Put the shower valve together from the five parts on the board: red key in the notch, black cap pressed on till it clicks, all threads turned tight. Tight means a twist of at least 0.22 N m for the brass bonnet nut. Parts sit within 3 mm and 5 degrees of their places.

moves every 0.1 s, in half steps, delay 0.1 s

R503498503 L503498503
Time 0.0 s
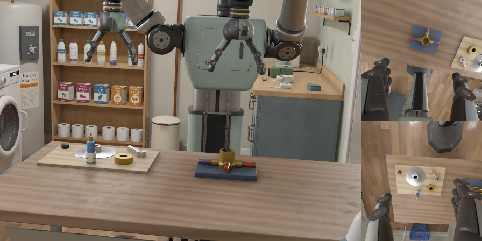C513 R446550680499600500600501501126t500425645i523574647m500574647r477574647e427472755 L544549653500600500400500499126t500576645i523426647m500426647r477426647e598471709

B500503506
B501510520
B502520537
B503528552
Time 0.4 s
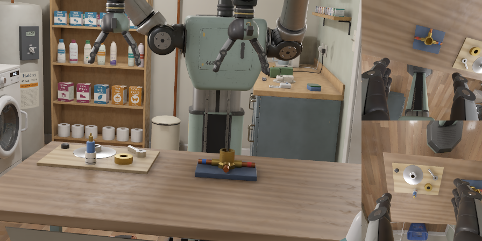C513 R451551677500600500600500504126t500425645i523574647m500574647r477574647e430472752 L550549653500600500400500495126t500576645i523426647m500426647r477426647e601471711

B503532560
L510500502 B503531559
B503528553
B502520539
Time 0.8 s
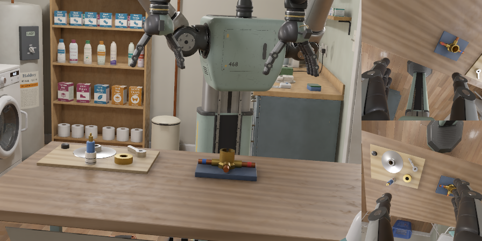C513 R491550661499600500597501523126t500425645i523574647m500574647r477574647e454472729 L593550656499600500403499476126t500576645i523426647m500426647r477426647e631471723

B501510520
hold
hold
hold
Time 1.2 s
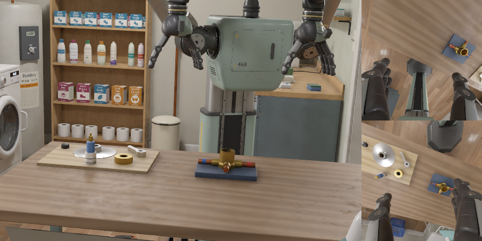C513 R496550659499600500596501527126t500425645i523574647m500574647r477574647e459472726 L598549658500600500404499473126t500576645i523426647m500426647r477426647e635471726

hold
hold
hold
hold
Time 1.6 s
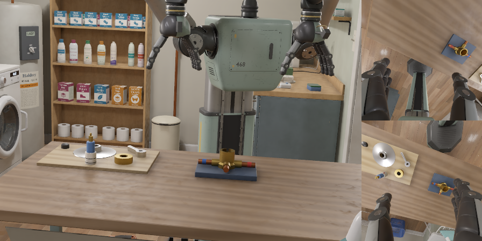C513 R496550659499600500596501527126t500425645i523574647m500574647r477574647e458472725 L598549657500600500404500473126t500576645i523426647m500426647r477426647e635471726

hold
hold
hold
Ri500503499r500503499
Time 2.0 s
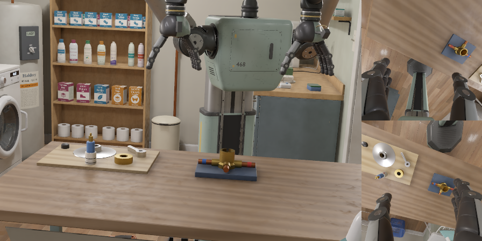C513 R496550659500600500596500527126t500425645i523574647m500574647r477574647e458472725 L597549657500600500404500473126t500576645i523426647m500426647r477426647e635471726

Ri500512495r500512495
Ri500518491r500518491
Ri500518490r500518490
Ri500518487r500518487
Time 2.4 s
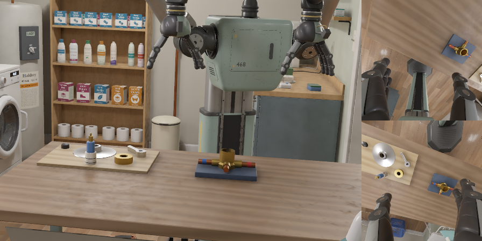C513 R496550659499600500596501527126t500425645i523587641m500574647r477587641e458472725 L598549657500600500404500473126t500576645i523426647m500426647r477426647e635471726

hold
hold
hold
R484510498500506500500t500501500e502500501
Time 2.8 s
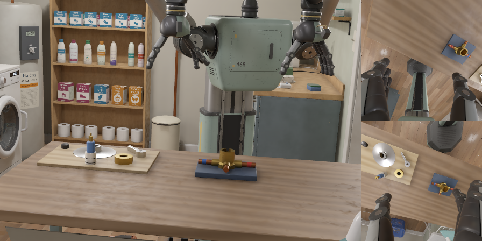C513 R496550659499600500596501527126t500424645i523599632m500574647r477599632e458472725 L598549657500600500404500473126t500576645i523426647m500426647r477426647e635471726

R461526491500514500500t500504500i500503497m500496500r500503497e497502503
R435542480500524500500t500507500m500493500e483516495
R415554474498532499500t500510500m500490500e469532485
R404564472500536500500t500511500m500490500
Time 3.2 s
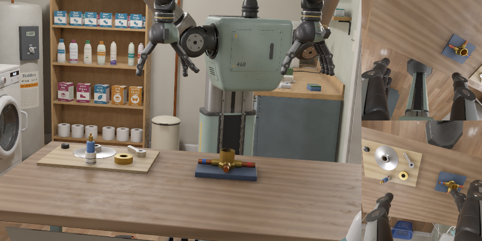C513 R485557655500600500599500514121t500430645i523599632m500568647r477599632e457474726 L598549657500600500404500473126t500576645i523426647m500426647r477426647e635471726

R398568470500538500500t500509500m500490500
R400568470499538502500t500508499m500489499e482526480
R398568470497538501500t500506499m500489499e487524478
R396566469497538501500t500506500m500489500
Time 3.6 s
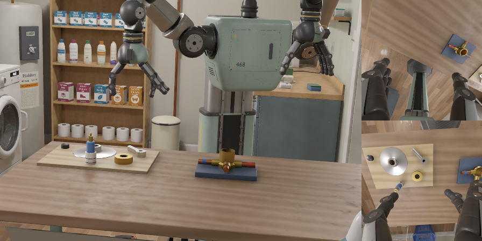C513 R463573648500600501599500485096t500441645i523599632m500555647r477599632e450482722 L597549657500600500404500473126t500576645i523426647m500426647r477426647e635471726

R399566468499538502500t500507500m500490500
R402564469499536502500t500508500m500489500
R414560474497532501500t500509500m500489500
R442550483497524501500t500509500m500488500
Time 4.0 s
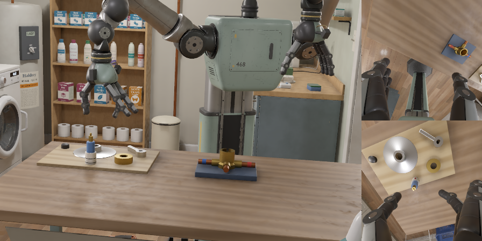C513 R439589641501600500590500456074t500449645i523599632m500540646r477599632e445493714 L597549657500600500404500473126t500576645i523426647m500426647r477426647e635471726

R471536492499514502500t500509500m500495500
R492516499t500509500m500495500
Rt500508500m500496500
R504498501t500509500
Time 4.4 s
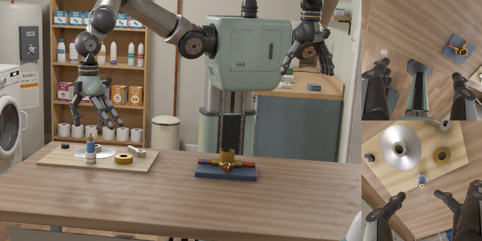C513 R435594640500600500587500451057t500458645i523599632m500533647r477599632e444496712 L598549657500600500404500473126t500576645i523426647m500426647r477426647e635471726

Rt500506500m500499500
R501498503t500508498i500502498m500487497r500502498
Rt500501500i500503497m500499500r500503497
R502504505t500503500m500499501
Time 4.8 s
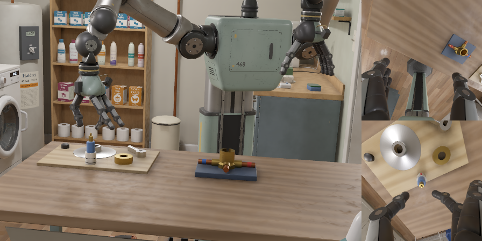C513 R435595639500600500587500451042t500466645i523599633m500525645r477599633e444497712 L598549657500600500404500473126t500576645i523426647m500426647r477426647e635471726

R504524506t500504500m500500501
R503540508t500505500
R501550507t500505500m500498500
R500550504t500506500m500496500
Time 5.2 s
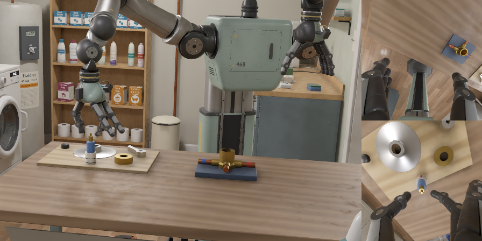C513 R435602640500600500587500451039t500469645i523599633m500526646r477599633e442501711 L598549657500600500404500473126t500576645i523426647m500426647r477426647e635471726

R503544503t500509500m500493500
R503532503t500511500m500490500
Rt500510500m500495500
R501502503t500505500m500495500
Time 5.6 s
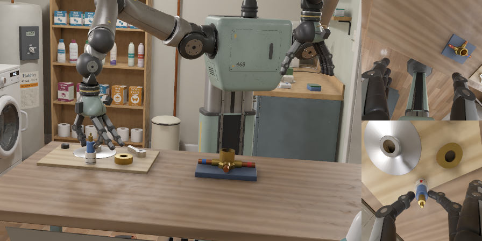C513 R435610640500600500587500451022t500479645i523598633m500519647r477599633e441504710 L598549657500600500404500473126t500576645i523426647m500426647r477426647e635471726

Rt500504499m500493498
Rt500514494i500501499m500476489r500501499
Rt500523489i500498502m500464480r500498502
Rt500522490i500495504m500467482r500495504
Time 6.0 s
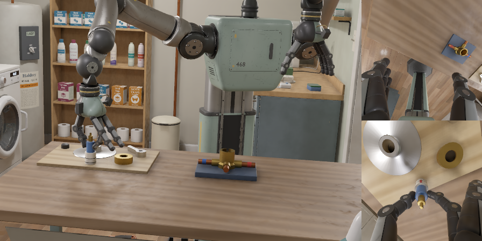C513 R435610640500600500587500451019t500481645i523598634m500517646r477598634e441505709 L598549657500600500404500473126t500576645i523426647m500426647r477426647e635471726

Ri500495504m500468483r500495504
Rt500520491i500495504m500468484r500495504
Ri500496503m500469484r500495503
Ri500497502
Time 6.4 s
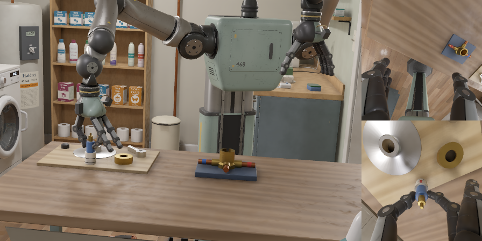C513 R435610640500600500587500451018t500481644i523592638m500517646r477591639e441505709 L598549657500600500404500473126t500576645i523426647m500426647r477426647e635471726

R502494505r500497502
R504492506t500519492i500498501m500469485r500495503
hold
Ri500497502r500497502
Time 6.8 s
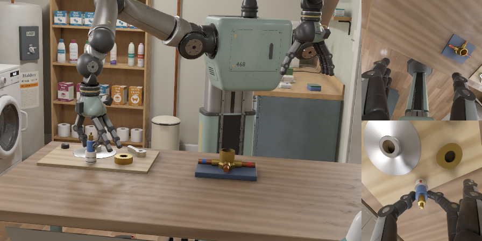C513 R435610641500600500587500451018t500481644i523589640m500517646r477586642e440504710 L598549657500600500404500473126t500576645i523426647m500426647r477426647e635471726

Ri500496502m500470485r500497501
Rm500471485r500498501
R503484503t500518492m500471486
R509462504500498500500i500497502r500497501
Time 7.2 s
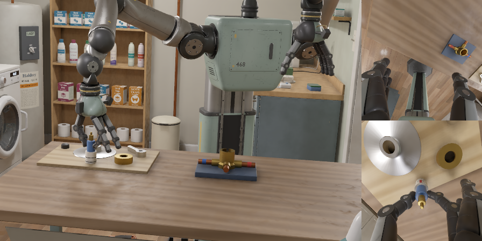C513 R435609641500600500587500451018t500481644i523584642m500517646r477583643e440504710 L598549657500600500404500473126t500576645i523426647m500426647r477426647e635471726

R535448503500494500500i500496502r500498501
R576450503500490500500
R612462500500488500500t500518493i500499500r500497501
R628474498499486502500i500499500m500472486r500498501
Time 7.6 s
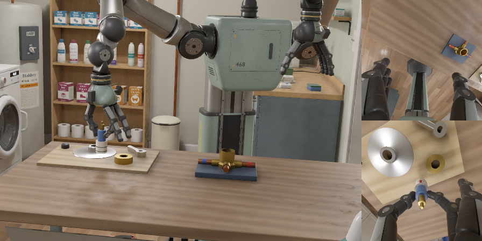C513 R450599640500600500590500457018t500481644i523581644m500517646r477581644e444498711 L598549657500600500404500473126t500576645i523426647m500426647r477426647e635471726

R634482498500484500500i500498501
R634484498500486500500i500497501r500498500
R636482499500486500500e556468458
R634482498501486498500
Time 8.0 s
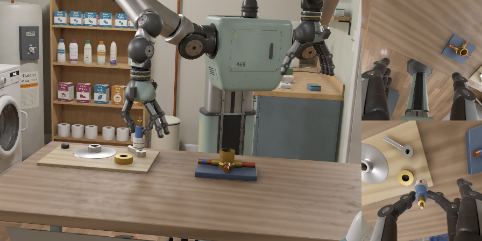C513 R479596639499600500594501467018t500481644i523578645m500517646r477577645e453492704 L597549657500600500404500473126t500576645i523426647m500426647r477426647e635471726

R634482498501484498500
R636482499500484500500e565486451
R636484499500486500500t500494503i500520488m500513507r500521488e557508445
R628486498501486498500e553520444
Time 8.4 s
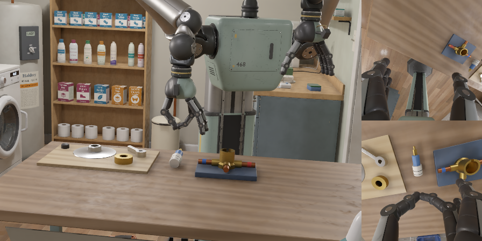C513 R509593638499600500597501478000t500489642i523582643m500503641r477581643e466489693 L598549657500600500404500473126t500576645i523426647m500426647r477426647e635471726

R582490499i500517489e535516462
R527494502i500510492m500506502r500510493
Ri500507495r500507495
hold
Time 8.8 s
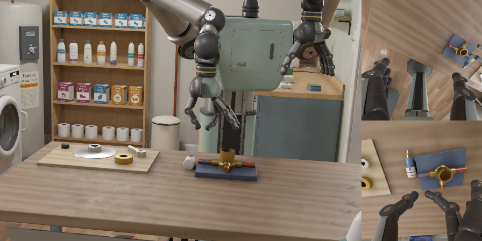C513 R519592638500600500598500481013t500484645i523601631m500514647r477601630e471490689 L598549657500600500404500473126t500576645i523426647m500426647r477426647e635471726

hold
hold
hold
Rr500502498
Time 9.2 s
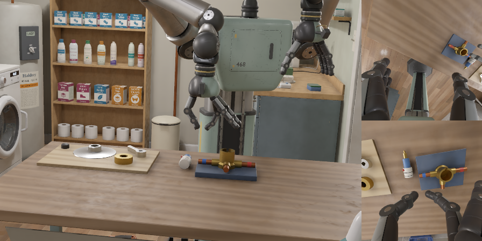C513 R519592638500600500598500481014t500484645i523603629m500515647r477601631e470491689 L598549657500600500404500473126t500576645i523426647m500426647r477426647e635471726

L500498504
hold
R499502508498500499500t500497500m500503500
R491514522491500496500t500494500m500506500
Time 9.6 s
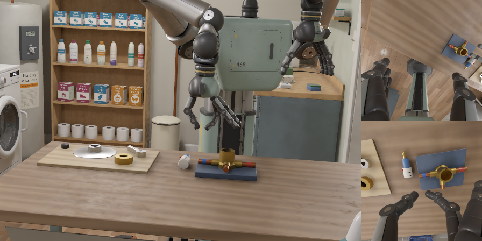C513 R519592638500600500598500481015t500483645i523603629m500515647r477601631e470491689 L598549657500600500404500473126t500576645i523426647m500426647r477426647e635471726

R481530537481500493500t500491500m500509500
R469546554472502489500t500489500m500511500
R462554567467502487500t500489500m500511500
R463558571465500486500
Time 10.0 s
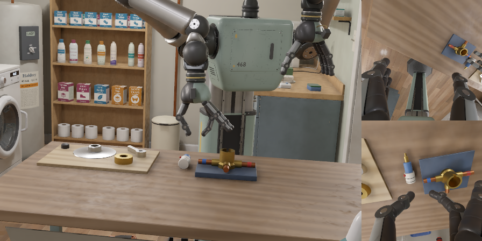C513 R513601648508598481598489481036t500473645i523603629m500527647r477601631e450501699 L597549657500600500404500473126t500576645i523426647m500426647r477426647e635471726

R469554565468500487500m500504500
R480544550476500490500
R491528529485500494500
R498514514493500497500
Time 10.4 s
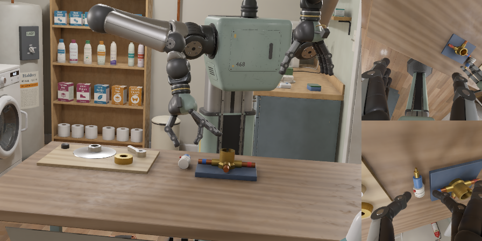C513 R508611658515592463596477484044t500468645i523603629m500530647r477601631e432524713 L597549658500600500404500473126t500576645i523426647m500426647r477426647e635471726

hold
hold
hold
hold
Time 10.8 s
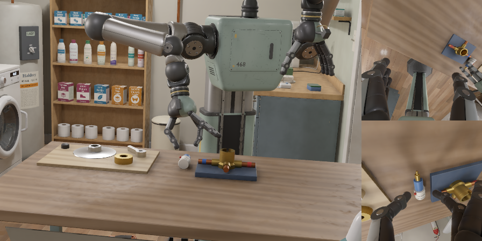C513 R508611658516591462596477484045t500468645i523603629m500530647r477601631e432526714 L598549657500600500404500473126t500576645i523426647m500426647r477426647e635471726

hold
R499498502
R499500502
R499500504
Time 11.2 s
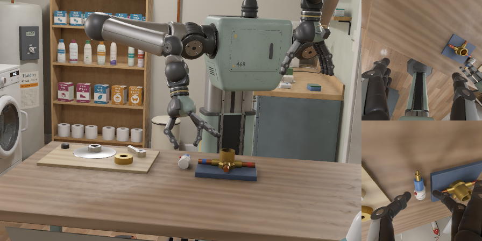C513 R508611658516591462596477484045t500468645i523603629m500530647r477601631e431527715 L598549657500600500404500473126t500576645i523426647m500426647r477426647e635471726

hold
R501496503
Rm500499500r500502498
R502508501t500504500m500496500
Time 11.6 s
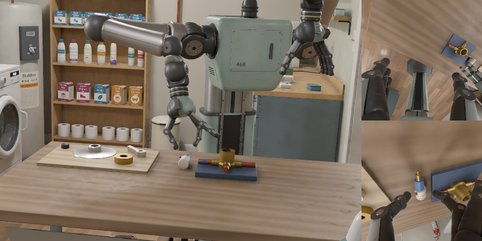C513 R507611658516591462596477484045t500468645i523603629m500530647r477601631e431527715 L598549657500600500404500473126t500576645i523426647m500426647r477426647e635471726

R503522499t500505499i500499501m500492498r500501499
R503530497500502500500t500500501i500500499m500499500r500502498
R503532497t500502500i500500499m500499500
R503530497t500507499i500499501m500490498r500501499
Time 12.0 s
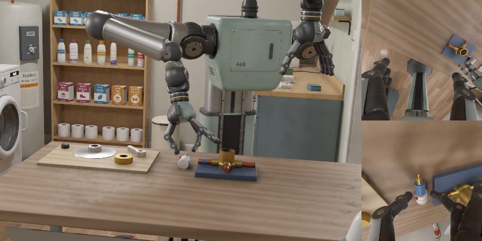C513 R508618657515591463596477483038t500470645i523601630m500526646r477600631e433524712 L598549657500600500404500473126t500576645i523426647m500426647r477426647e635471726

R503526499t500501500i500501500m500500501r500502498
R502516501t500501500r500504497
R502506501t500498500m500505501
Rt500499500r500502498
